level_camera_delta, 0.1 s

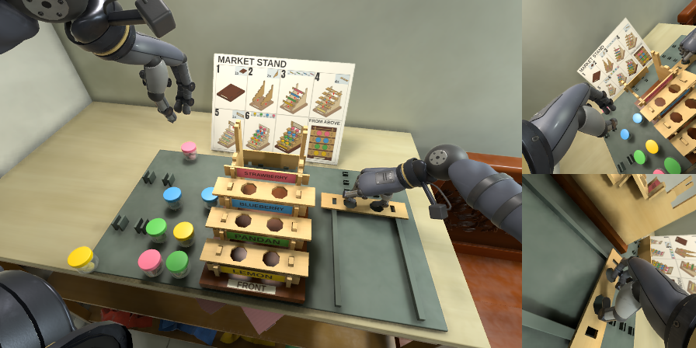R 272 549 418, 3 98 20, -98 -1 17, 26, tips 16 19 106, 16 75 107, 6 44 74, -10 40 66, -22 39 59. L -141 235 375, 0 100 0, -37 0 -93, 13, tips 14 -33 124, 24 -61 125, 6 -61 125, -10 -40 66, -22 -39 59. Base. Head 22 46. Camera 1374, 0 72 69, 100 0 0

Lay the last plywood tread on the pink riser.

R500506500500500500501t500500500i499500500m500500499r500500500l500500500 L500500500500500500501t500500500i500500500m500500501r500500499l500500500
